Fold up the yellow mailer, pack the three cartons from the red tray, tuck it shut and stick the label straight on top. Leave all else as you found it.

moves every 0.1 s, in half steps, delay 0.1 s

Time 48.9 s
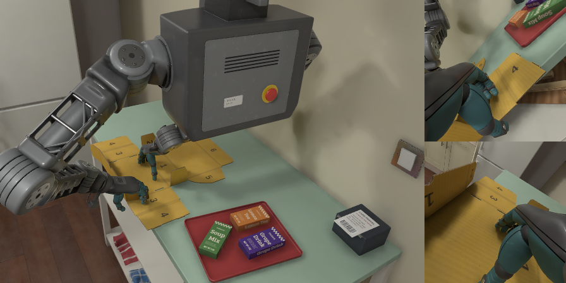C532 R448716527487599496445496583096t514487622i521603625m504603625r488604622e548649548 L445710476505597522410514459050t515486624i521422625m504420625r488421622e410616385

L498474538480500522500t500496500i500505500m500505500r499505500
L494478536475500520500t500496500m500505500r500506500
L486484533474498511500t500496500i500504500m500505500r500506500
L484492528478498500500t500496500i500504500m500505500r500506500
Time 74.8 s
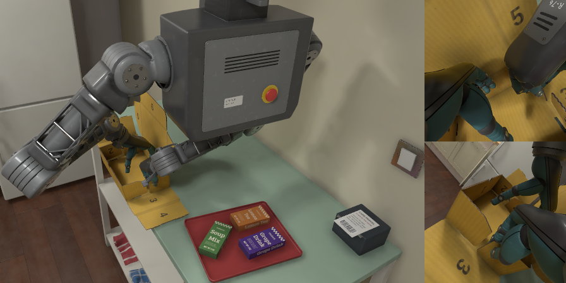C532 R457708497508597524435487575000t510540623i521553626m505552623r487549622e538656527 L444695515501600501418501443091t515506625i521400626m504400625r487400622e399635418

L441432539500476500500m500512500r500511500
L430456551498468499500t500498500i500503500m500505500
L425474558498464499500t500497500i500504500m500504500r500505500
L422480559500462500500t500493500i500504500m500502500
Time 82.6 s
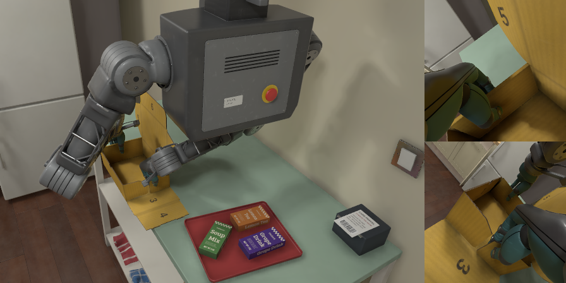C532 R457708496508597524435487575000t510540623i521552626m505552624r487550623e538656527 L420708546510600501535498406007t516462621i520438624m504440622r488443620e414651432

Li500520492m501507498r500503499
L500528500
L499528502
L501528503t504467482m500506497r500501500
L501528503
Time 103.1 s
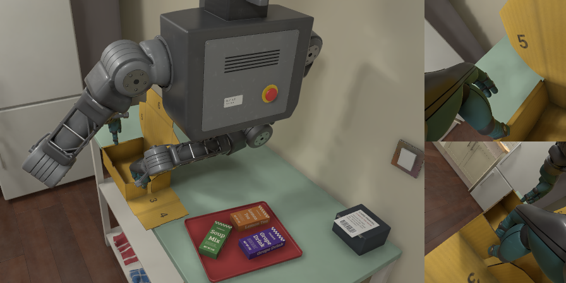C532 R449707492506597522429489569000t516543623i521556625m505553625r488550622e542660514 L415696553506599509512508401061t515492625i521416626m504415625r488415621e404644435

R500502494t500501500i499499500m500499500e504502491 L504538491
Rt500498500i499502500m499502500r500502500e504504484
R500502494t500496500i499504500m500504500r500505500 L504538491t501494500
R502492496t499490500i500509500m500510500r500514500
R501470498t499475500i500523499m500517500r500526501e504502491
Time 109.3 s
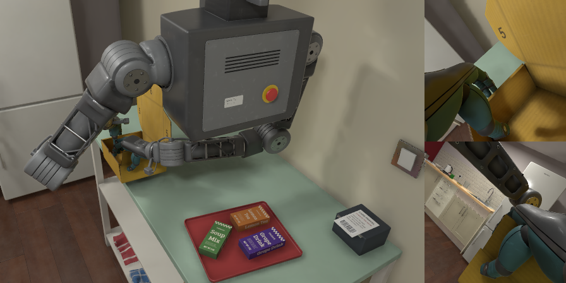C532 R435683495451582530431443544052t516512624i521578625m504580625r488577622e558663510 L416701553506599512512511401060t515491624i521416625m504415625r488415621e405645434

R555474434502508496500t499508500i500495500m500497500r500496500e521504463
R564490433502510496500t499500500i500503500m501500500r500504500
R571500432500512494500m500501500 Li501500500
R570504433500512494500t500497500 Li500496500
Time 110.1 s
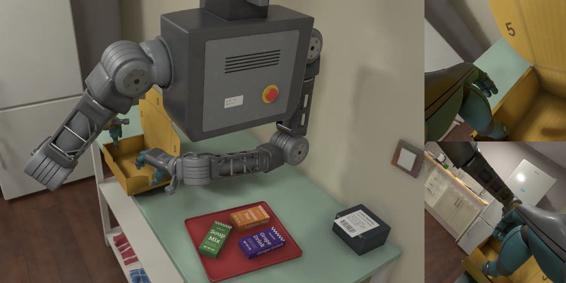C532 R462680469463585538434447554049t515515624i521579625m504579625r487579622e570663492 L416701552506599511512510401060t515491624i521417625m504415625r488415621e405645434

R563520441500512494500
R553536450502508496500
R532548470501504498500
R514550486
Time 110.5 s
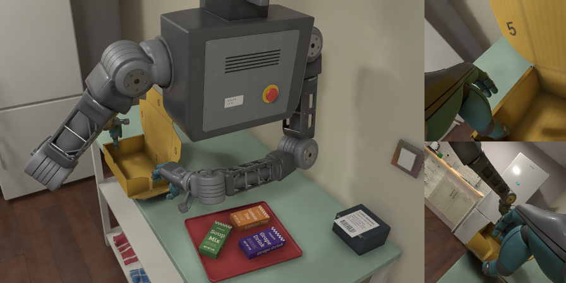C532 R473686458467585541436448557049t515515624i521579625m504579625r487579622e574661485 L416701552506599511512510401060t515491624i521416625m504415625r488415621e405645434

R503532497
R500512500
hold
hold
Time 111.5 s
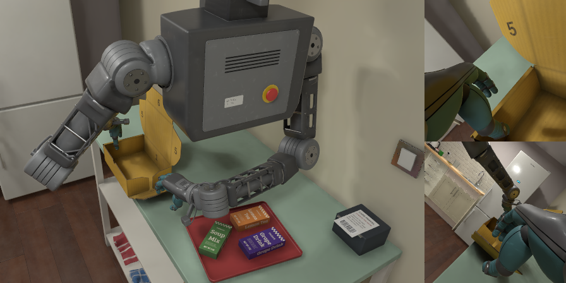C532 R473690458468585541436449557049t515515624i521579625m504579625r487579622e574661485 L416701552506599511512510401060t515491624i521416625m504415625r488415621e405645434

hold
L503506499492494499500t500495500i500505500m500505500r500505500
L504510500483490495500
L506514500479488494500t500495500i500505500r500505500
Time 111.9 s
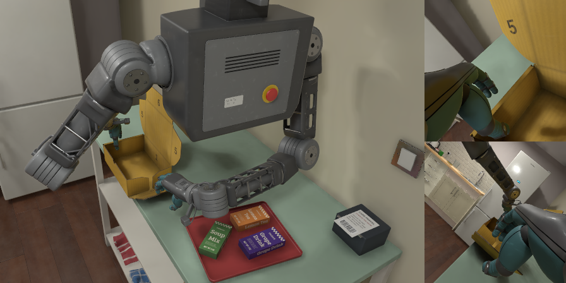C532 R473690458468585541436449557049t515515624i521579625m504579625r487579622e574661485 L416702552507600506515505401054t515488624i521419625m504419625r488419621e406646436

L504514500477488493500t500496500i500505500m500505500r500505500
L505514498477486493500t500496500i500505500m500505500r500505500
L505512498480488496500t500496500i500505500r500505500
L504508500488492497500t500496500i500505500m499505500r500505500
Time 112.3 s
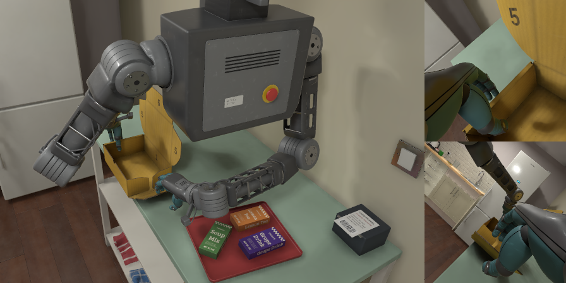C532 R473690458468585541436448557049t515515624i521579625m504579625r487579622e574661485 L418705551511599491524488404043t515483624i521425625m505424625r488424621e408648442

Lt500496500i500505500m499505500r500505500
L500500500498500499500t500496500i500504500r500505500
Lt500496500i500504500m500505500r500505500
Lt500496500i500504500m500505500r500504500
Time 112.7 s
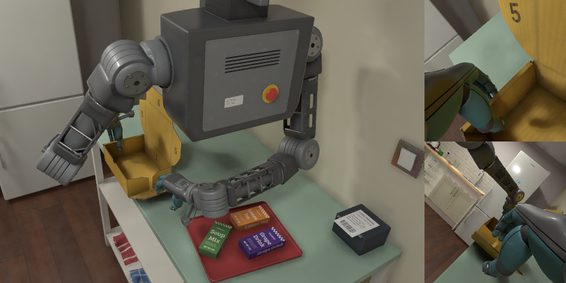C532 R473690458468585541436449557049t515515624i521579625m504579625r487579622e574661485 L418706551512599489525486404034t515479624i521430625m504429625r488430621e408648443

Lt500495500i500504500m500505500r500504500
Lt500495500i500504500m500505500r500504500
R497500501t500499500m500501500r500501500 Lt500495500i500504500m500505500r500504500
R481506510499496502500 Lt500495500i500505500m500505500r500504500
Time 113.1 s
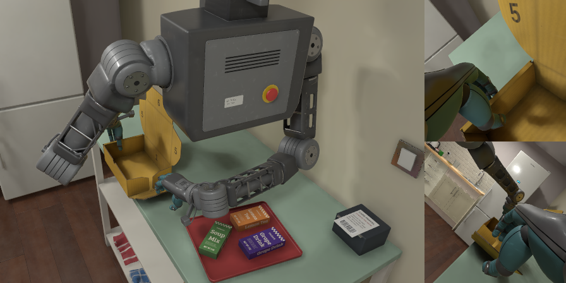C532 R473690458468585541436449557049t515515624i521579625m504579625r487579622e574661485 L418706551512599489525486404023t516473625i521435625m504436625r488435621e408648443

R465514518500490504500 Lt499495500i500505500m500505500r500504500
R453520526500486506500 Lt499495500i500499500m500505500r500504500
R451522525499484508500e478510543 Lt500495500i500498500m500505500r500504500
R450524527499482508500 Lt500495500i500498500m500505500r500504500
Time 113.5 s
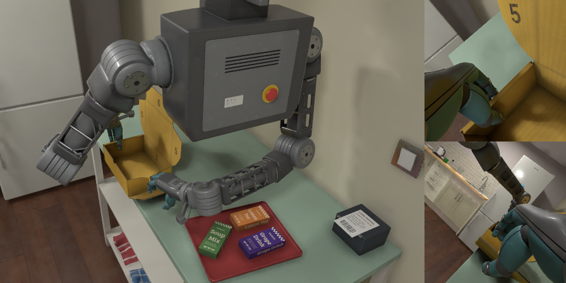C532 R463695463459584537433445551050t515514624i521579625m504580625r487580622e570662491 L418706551512599489525486404012t515467625i521436625m504442625r488441621e408648443

R449522529499482508500 Lt500495500m500505500r500504500
R449518529498484506500 L500506500t500495500m500505500r500505500
R451510530498486506500 L500512500t501492498i500504499m501502499
R465486529 L500518500t503476489i499514495m501506496r500502500
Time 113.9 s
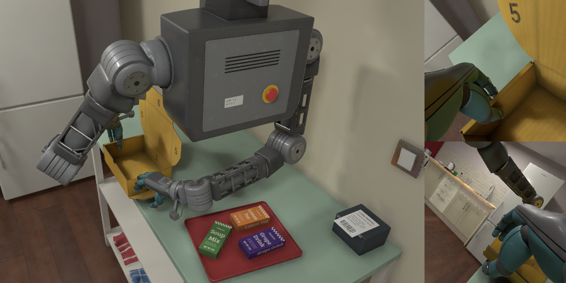C532 R452697469452582531431443544050t515514624i521579625m504580625r487580622e565664499 L418706551512599489525486404007t516464625i521438625m504446625r488446621e408648443

R479462530499496502500 L501520498t505461478i499522491m501510494
R483452532 Lt506458474i499521490m501511494
R482454538e493500523 Lt505460476
R478458543 Lt504462477m501512494
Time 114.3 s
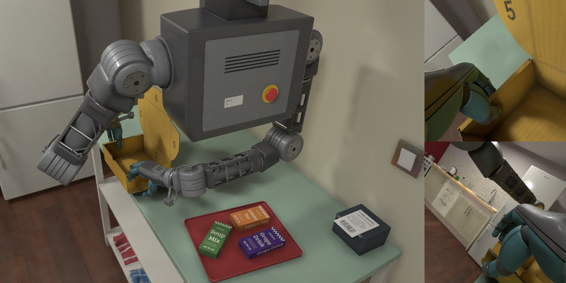C532 R448688476452582530430443544050t515514624i521579625m504580625r487580622e565664503 L417707551512599489525487404003t517460623i519441624m505444624r488446621e408648443

R478462545 L504516495m500514494
R474468548
R473474552
R472482553
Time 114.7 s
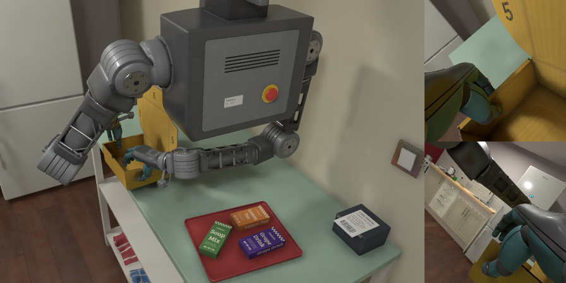C532 R442682486452582530430443544051t516514624i521579625m504580625r487580622e562663507 L417707552512599490525487404003t516460623i519441624m506444625r488446621e408648443

R471490555t499501500e484498530
R471496555e481498531
R470500557e482496529
R472510553e483496526
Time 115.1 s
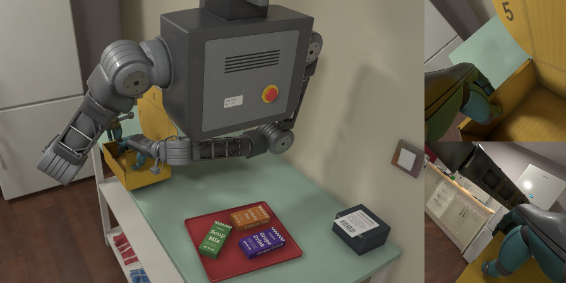C532 R436681496452582530430443544050t516515624i521579625m504580625r487580622e559663513 L417707551512599490525487404003t516460623i519441624m506444625r488446621e408648443

R472520549e484496524
R475532546t496504500e485496520 Lt503463478i501522490m499515492
R481538542t492509500i500501501
R490530524t493510499
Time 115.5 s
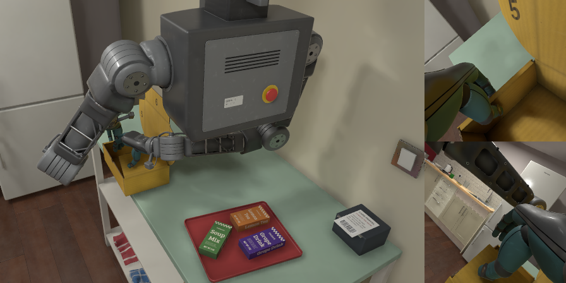C532 R431687505452582530430443544052t515513625i521579625m504580625r487580622e556662517 L417707552511599490525488404003t516461623i518441624m506444624r488446621e408648443

R500512506t495507499
R509490484
R517474468t500502500i500499499r500499500
R528464451500502500500t501498501i500499500m500499501
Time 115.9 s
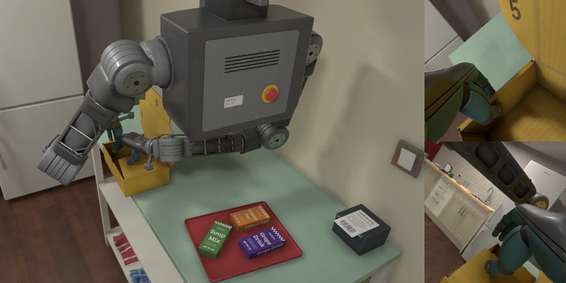C532 R432685503452582530430443544046t512519624i521579626m504580625r487580622e557662516 L417707552511599490525488404003t516461623i518441624m506444624r488446621e408648443

R539462440501504498500t503497501m500499500
R553474433502506496500t502497501e523506464
R566490434502510496500t502498501e528504462
R572500434502512496500t501498500e532502457
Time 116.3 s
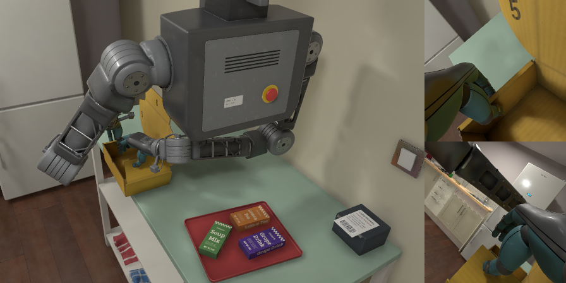C532 R443679491455583533431444546048t515516625i521579626m504579625r487579622e562663508 L417707552511599490525488404003t516461623i518441624m506444624r488446621e408649443

R571502432500512494500e532502453
R571504432500512494500t500500499e530500452
R573504432500514494500e530498452
R573502432500514494500
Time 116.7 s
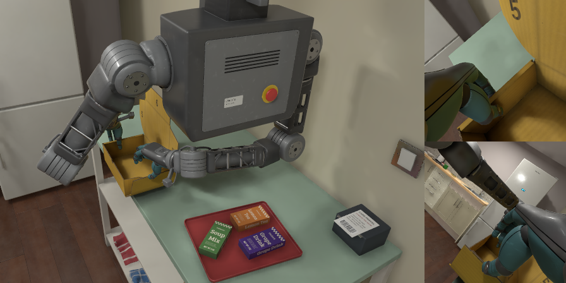C532 R460680476462584538434447553049t516515624i521579626m504579625r487579622e568663499 L417707552511599490525488404003t516461623i518441624m506444624r488446621e408648443

R569506435500512494500
R563520439502510494500
R553536448502508496500
R533548466501506498500
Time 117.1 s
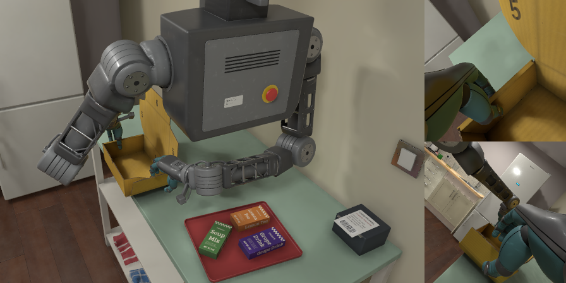C532 R471683465467585541436448557049t515515624i521579626m504579625r487579622e574662490 L417707552511599490525488404003t516461623i518441624m506444624r488446621e408648443

R515550484 Lt502463478m499516492
R504532495
R501512498
Li502522490m501514494
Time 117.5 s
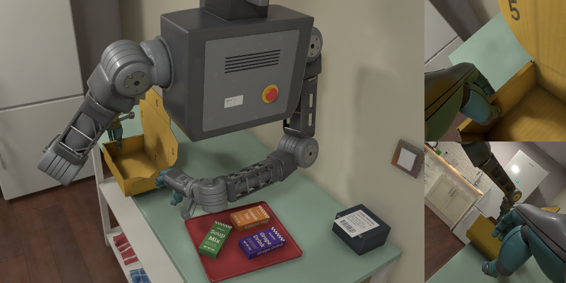C532 R473690463467585541437448558049t515515624i521579626m504579625r487579622e574662489 L418707552512599490525488404003t515461623i517441624m503444624r488446621e408649443

hold
hold
Li499520491m502512495
R503500497
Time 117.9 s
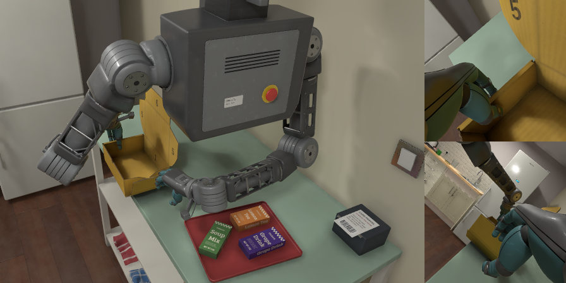C532 R473690463468585541437448558049t515515624i521579626m504579625r487579622e574662489 L417707552512599490525487404003t516461623i520441624m503445624r488446621e408649443

hold
Li503523489m501514493
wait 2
R490522498500502500500 L503518493t502463478i502522490m500515492
R480540503500504500500e472502495 L503522493
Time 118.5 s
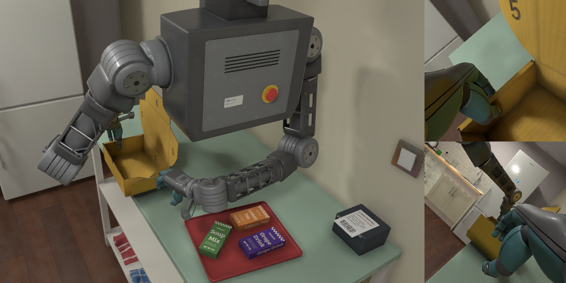C532 R473690463467585541437448558049t515515624i521579626m504579625r487579622e574662489 L417707552511599490525487404003t516461623i519441624m505444625r488446621e408649443

R470538516500506500500e469504502
R469522533 Lt506461476i502519491m499513494
R470510542502502501500
R472500547503500503500
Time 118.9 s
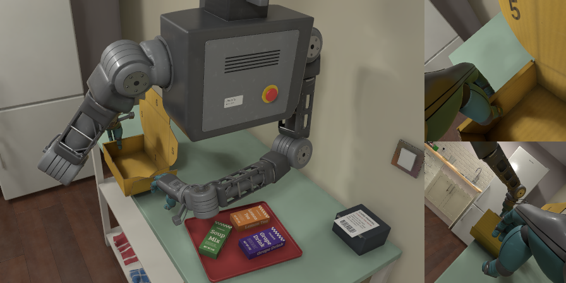C532 R466697469469585543439448559049t515515624i521579626m504579625r487579622e569663490 L418707552512599490525488404003t515461623i516442623m503445624r488446621e409649443

R472496549
R473496550501500503500
R474496548501500503500
R474496548503500503500
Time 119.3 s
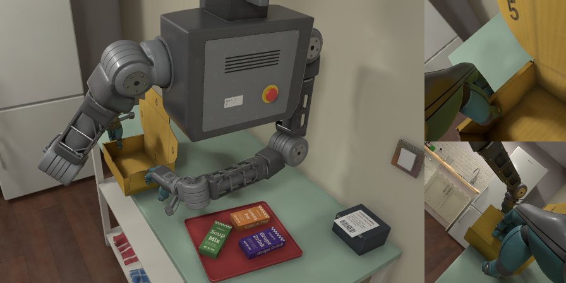C532 R460697478467584544440446559049t515515624i521579626m504578625r488579622e567663495 L418707552512599490525487404002t515461623i516442623m502445624r488446621e409649443

R473496550
R474496548504500502500e485502531
R476496544503500503500
R478496539503500503500
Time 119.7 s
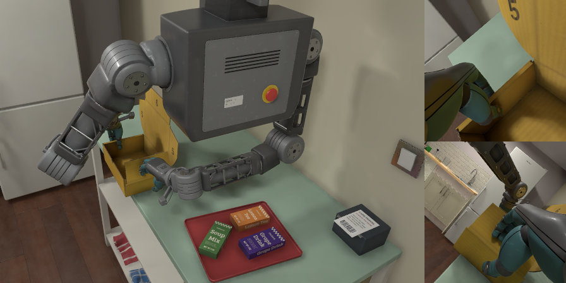C532 R455696488466582546441443557049t515515624i521579626m504578625r488579622e564664501 L418707552512599490525487404003t515461623i516442623m502445624r488446621e409649443

R484496530505500504500
R488494525507500505500
R489500521503500503500
R489508521498500499500m500501501
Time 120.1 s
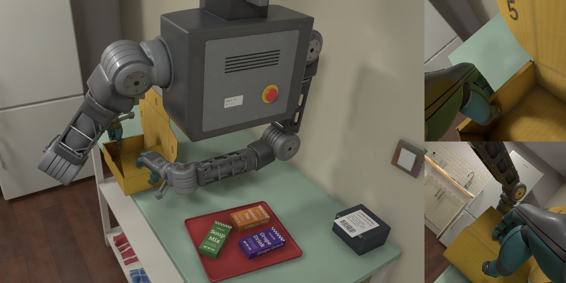C532 R451694495463579549443439555048t515515624i521579626m504577625r487579622e563664504 L418707552512599490525487404002t515461623i516441623m502445624r488446621e409649443

R488516519493500495500
R489520517490500492500i500499499r500498500
R492522514486500486500t500509499i500494499m500499500
R493524512483500482500t501520497i500488498m500496499r500494500
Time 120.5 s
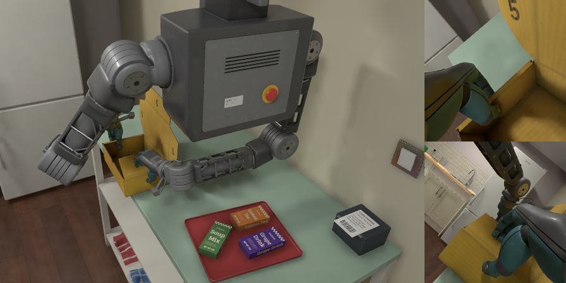C532 R449698498466583545440445558047t515515624i521578625m504576625r488578622e561664504 L418707552512599490525487404003t515461623i516442623m502445624r488446621e409649443

R494524510477502478500t502532492i500482497m500492499r500494500
R495524507474504474500t503533489i500479495m500489498r500493500e482498491
R496524505473506472500t502519494i500484497m500493499
R494528509473508472500t502512497m500495500r500494500
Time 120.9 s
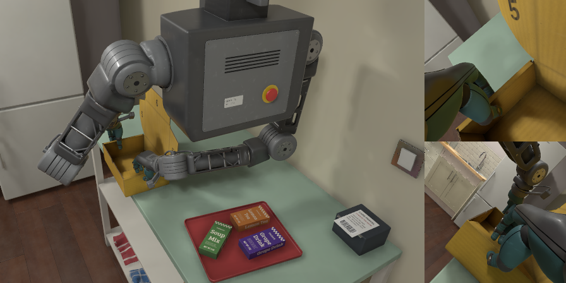C532 R448702499483594529434468568017t515536620i521568624m504566623r488570622e558663502 L418707552512599490525488404003t515461623i516442623m502445624r488446621e409648443

R494534509474508474500t502510498i499489498
R496542509477506478500i499490498e469498502
R498548510480506479500t503511497e469498524
R503546510483504482500t503513496i500492498m500499499e470498531
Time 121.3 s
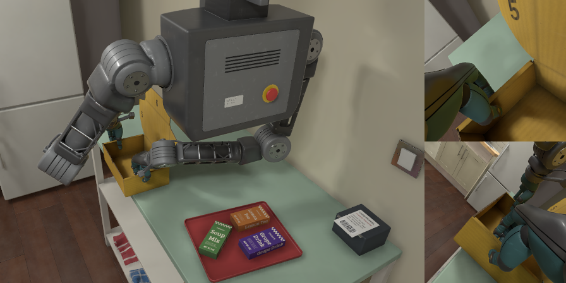C532 R447705499497599514434488574014t514535621i520564624m504564624r488566622e552663501 L418707552512599490525488404003t515461623i516442623m502445624r488446621e409648443

R506540507490502487500t503515495i500491498e482498529
R509536504t504517495e490500524
R511532500t503519494i501491498m500499500e494500519
R511532500e497500518
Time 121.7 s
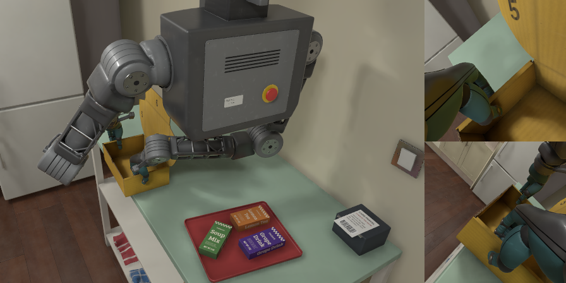C532 R447706499502600508434495575015t514534621i520563623m504563623r488566622e549662506 L418707552512599490525488404003t515461623i516442623m502445624r488446621e409649443

R512532498t504520493i501489498e497498518
R512532496500500496500t504521492i500488497m500498499e497498518
R512532496e497498518
R513532494t504522491i500486496e498500516
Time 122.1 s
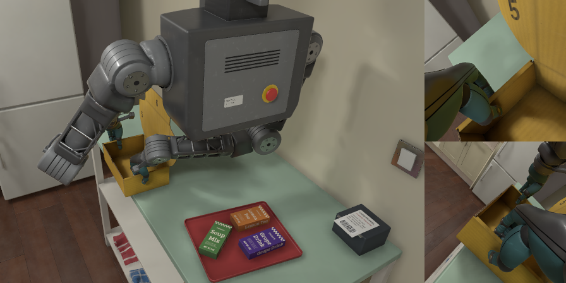C532 R447706499502600508435495576014t514535621i520565623m504563623r488566622e548662510 L418707552512599490525487404003t515461623i516442623m502445624r488446621e409648443

Re498500510
Rt504523491i500485496m501497499
Rt504524490i500484496m501496499
hold
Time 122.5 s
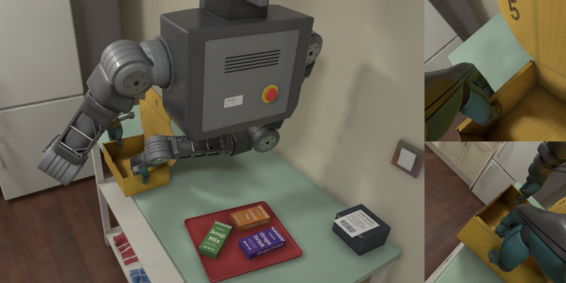C532 R447706499502600509435495576014t514536621i520566623m504564623r488566622e548662511 L418707552512599490525487404003t515461623i516442623m502445624r488446621e409649443

Rt505525488i500482494m500495498
hold
Rt505527487i500481494
hold
Rt505528486i501480494m500494498
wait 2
R510524497
R510516496e497498514
R510510497e492496520
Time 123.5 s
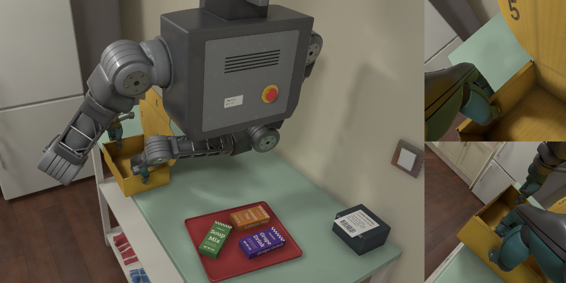C532 R448706498502600509435495576013t515537620i521566624m504564623r488566622e547661512 L418707552512599490525487404003t515461623i516442623m502445624r488446621e409649443

R508504497e492494520
R508504497e495496511
Rt504531483i498474491m501488496r500495500
hold
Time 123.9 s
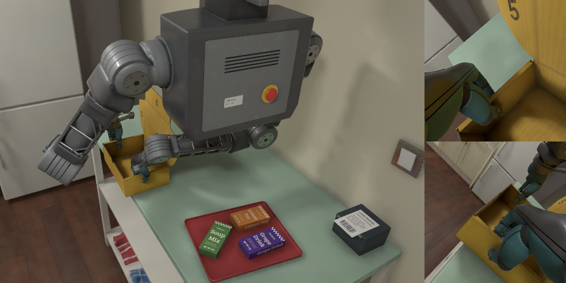C532 R448706499503600509435496576013t516538621i521567624m504564624r488565622e546661515 L418707552512599490525487404003t515461623i516442623m502445624r488446621e409649443

hold
hold
hold
R506502496
R507500494
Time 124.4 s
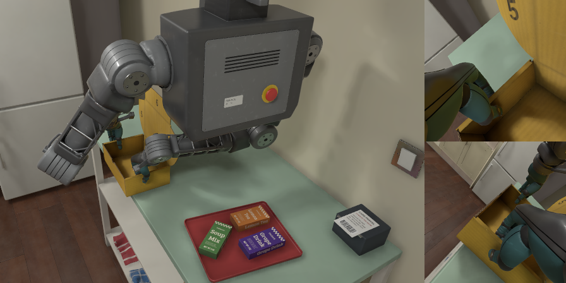C532 R448706499504600509434496575013t514537621i517565624m504564624r488561622e546661515 L418707552512599490525487404003t515461623i516442623m502445624r488446621e409649443

hold
R504502495t506533482
hold
hold
hold
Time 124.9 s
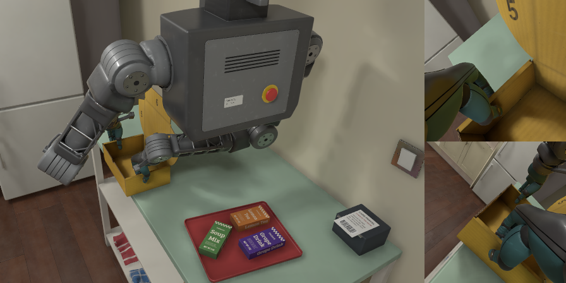C532 R448705499504600508434496575012t514537621i517565624m504563624r488561622e546661515 L418707552512599490525487404003t515461623i516442623m502445624r488446621e409648443

hold
R504500495
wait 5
R505502493509500504500
R506502491516500509500
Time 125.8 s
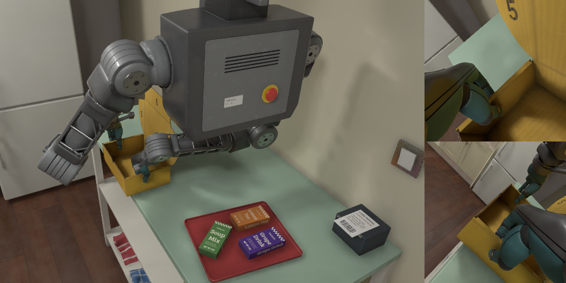C532 R448705499503599511434494575012t514538621i517565624m504563624r488561622e546661515 L418707552512599490525487404002t515461623i516442623m502445624r488446621e409648443

R506502491519500512500
R506500491521500513500i503474490m500489495r500499500
R506500491518500509500t506531483r501493498
R505500493514502508500
